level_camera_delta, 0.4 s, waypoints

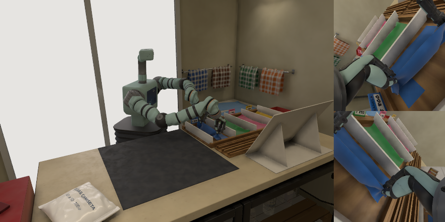R 284 544 1230, -11 99 -6, 89 12 43, 0, tips 12 29 105, 18 39 104, 3 36 104. L 212 538 1394, -11 99 -4, -94 -12 -32, 0, tips 13 -28 104, 18 -38 104, 3 -36 105. Base. Camera 589, -2 31 95, 100 5 0

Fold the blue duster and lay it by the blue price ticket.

R495504497500500501501t503521492i498488494m501495497 L491510496499500502501t502481493i497512494m502505497 B500500500
